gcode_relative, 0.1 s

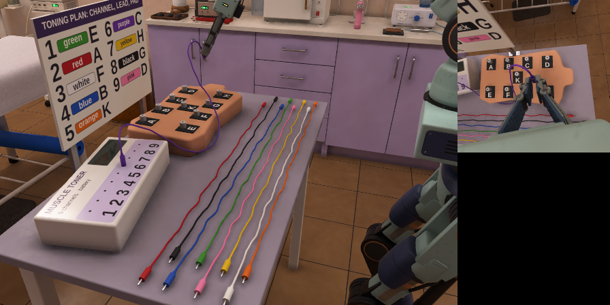R 737 -111 230, 41 14 -90, 31 -95 -1, 10. Base. Camera 133 965 549, 38 -78 -49, -90 -44 -1

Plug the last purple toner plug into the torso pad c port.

G91 G1 X13.4 Y10.2 Z-3.6 A0.8 B-2.5 C-3.0 S5.6
